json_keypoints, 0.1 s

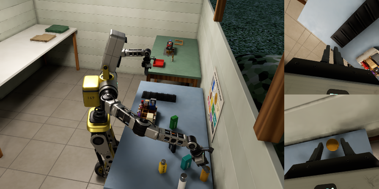R 621 -564 114, 55 -16 -82, -28 -96 0, 57. L 388 460 196, 0 0 -100, 25 -97 1, 13. Base. Camera 86 -1414 1189, 12 83 -54, 99 -12 5
{"right": {"points": [554.6, -544.2, 212.2, 631.5, -526.9, 113.8, 609.8, -600.6, 113.9]}, "left": {"points": [388.2, 460.5, 315.8, 392.6, 444.1, 195.8, 384.4, 475.7, 195.7]}, "base": [0.0, 0.0, 0.000]}

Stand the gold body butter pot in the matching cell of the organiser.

{"right": {"points": [554.9, -543.8, 194.7, 631.9, -526.5, 96.5, 610.2, -600.2, 96.6]}, "left": {"points": [388.2, 460.4, 315.8, 392.6, 444.0, 195.8, 384.4, 475.7, 195.7]}}
